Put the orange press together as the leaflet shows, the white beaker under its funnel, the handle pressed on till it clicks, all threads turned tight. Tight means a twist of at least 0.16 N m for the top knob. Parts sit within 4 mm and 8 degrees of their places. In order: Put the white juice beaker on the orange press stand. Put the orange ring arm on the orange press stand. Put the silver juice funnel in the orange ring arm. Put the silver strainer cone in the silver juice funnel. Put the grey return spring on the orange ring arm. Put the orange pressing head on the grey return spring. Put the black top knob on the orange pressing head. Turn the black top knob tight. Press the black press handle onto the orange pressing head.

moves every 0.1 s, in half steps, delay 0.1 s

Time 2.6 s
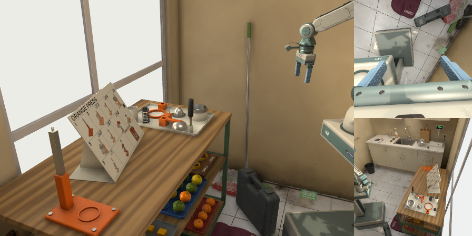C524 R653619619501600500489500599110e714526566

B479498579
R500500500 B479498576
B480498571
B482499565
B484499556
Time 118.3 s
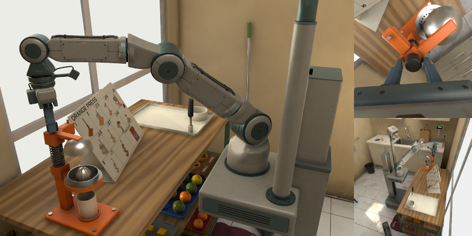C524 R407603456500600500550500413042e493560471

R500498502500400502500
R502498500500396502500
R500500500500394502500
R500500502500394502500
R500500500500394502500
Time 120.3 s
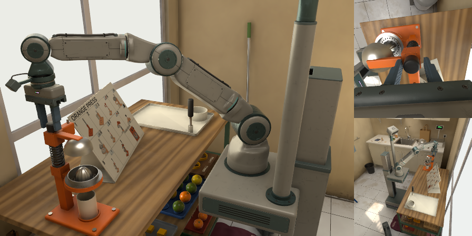C524 R407603457500600500404500526042e489560484

R500500500500394502500
R502500500500394502500
R502500500500394502500
R500498500500396502500
R500500500500396502500
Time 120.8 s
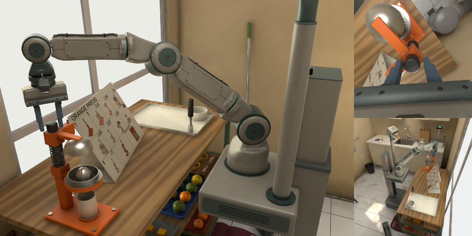C524 R407603457500600500418500442042e489561486

R500500500500398502485
R500498502500430502500
R500498500500470502500
hold
R498498500500502500500
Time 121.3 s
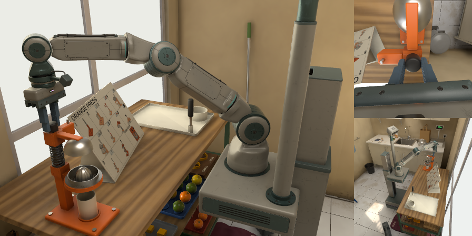C524 R407603457500600500466500406031e488561488

R498498500500536500494
R498498500500578500500
R498498498500600500500
R498498498500606498500
R498498498500608498500
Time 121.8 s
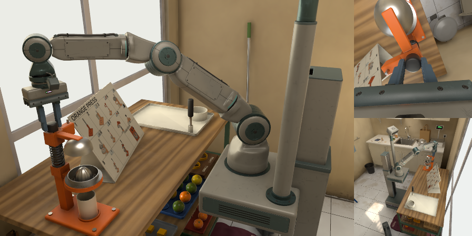C524 R408603457500600500416500445031e489560486

R497498497500608498500
R497498497500608498500
R495498497500608498500
R495498497500608500500
R495498497500608500500
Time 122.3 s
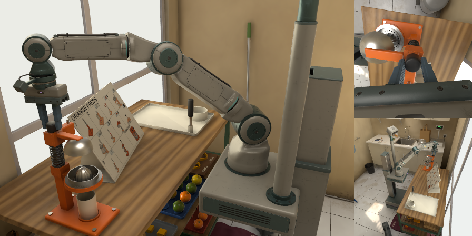C524 R408604457500600501408500539031e490559483

R493498496500608500500
R493498496498608500500
R492498498498608500500
R490498498500608500500
R490498498500608500500
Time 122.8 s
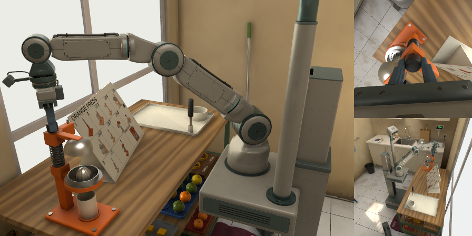C524 R408604457501600501470500595031e491559481

R490498500500608502500
R489498502502610502500
R489498502502610502500
R491498502502608502500
R491498504502608500500
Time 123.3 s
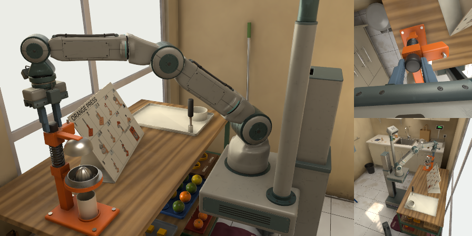C524 R408604456501600500563499578031e491559478

R491498504502608500500
R491498504502608500500
R493498505502608500500
R493498505502608498500
R493498505502608498500
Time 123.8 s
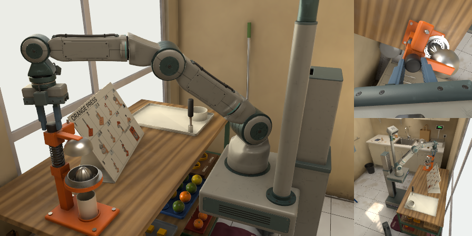C524 R408604456501600499599499483031e492559474

R495498505502608498500
R495498505500608500500
R495498505500606500500
R495498505500574500500
R495498505500532500500
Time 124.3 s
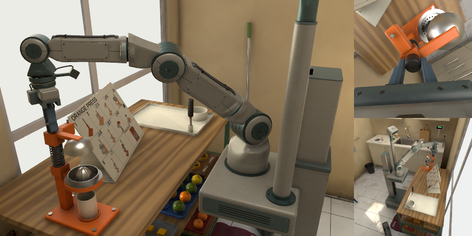C524 R408604456500600500550500413031e493560471

R495498503
hold
R500500502500500500500
hold
hold
hold
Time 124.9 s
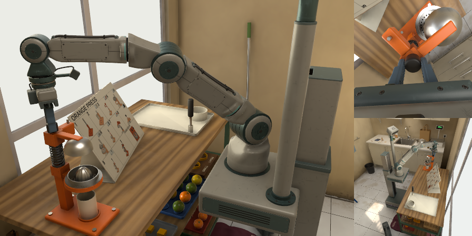C524 R408604456500600500548500412031e493559471

R500500500500500500500
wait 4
R500500502500500500511
hold
hold
hold
R500498500500482500500
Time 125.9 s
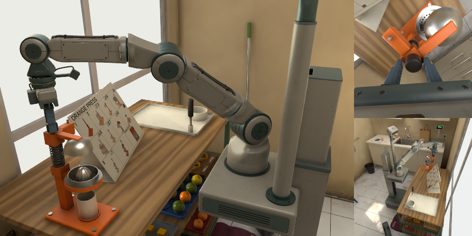C524 R408604457500600500548500412042e493560471

R498498502500440502500
R497498503500404502500
R500498502500390502500
R500500500500388502500
R500500500500388502500
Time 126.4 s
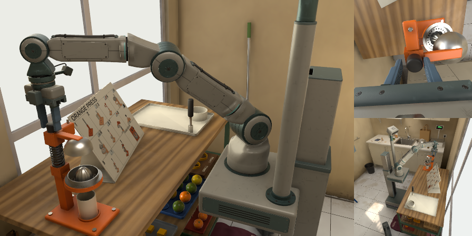C524 R407603457500600500593500464042e492560473

R500498500500388502500
R500498500500388502500
R500500500500388502500
R500500500500386502500
R500500502500388502500
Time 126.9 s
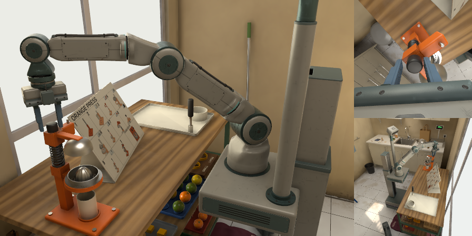C524 R407603457500600500572500570042e491559477

R502500500500388502500
R502500500500388502500
R500498500500388502500
R500500500502388502500
R500500500502388502500
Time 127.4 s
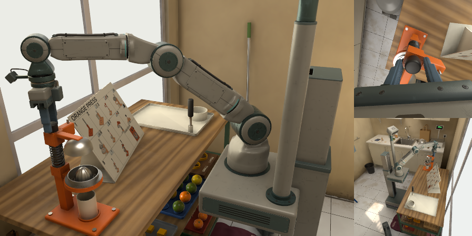C524 R407603457500600500487500599042e491559480

R502498500500388502500
R500500502500388502500
R500500500500388502500
R500500500500388502500
R502498500500388502500
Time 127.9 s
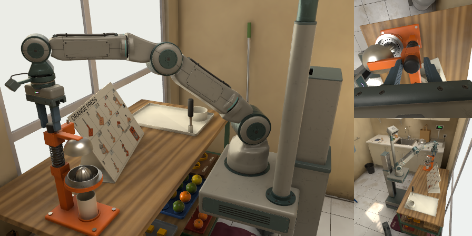C524 R407603457500600500405500530042e490560484

R502500500500388502500
R500500500500386502500
R500500500500386502500
R500500500500388502500
R500500500500388502500
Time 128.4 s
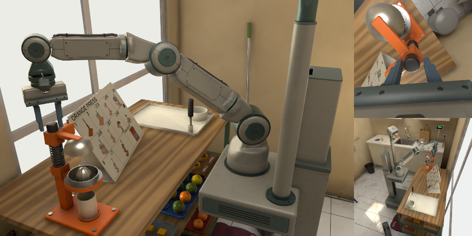C524 R407603457500600500426500433042e488561486

R500500500500388502500
R500498502499388504500
R502498500500408502484
R502500500500452502500
hold
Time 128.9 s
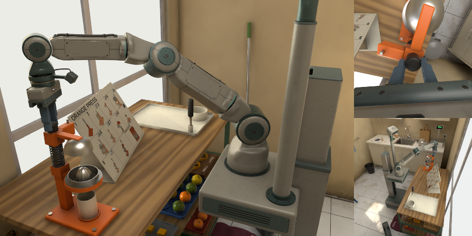C524 R407603457500600500500500400031e488562489

R500502500500500500500
R500502500500522498494
R500502500500564498500
R500502500500598498500
R500502500500612498500
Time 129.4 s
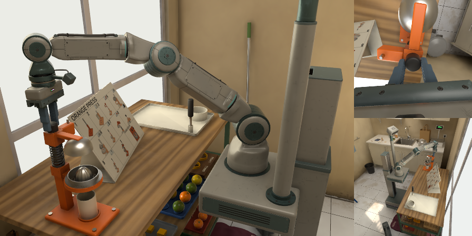C524 R407603457500600500461499408031e488561488

R498502500500612498500
R498502498501612496500
R498502498501612496500
R497502497500612498500
R497502497500612498500
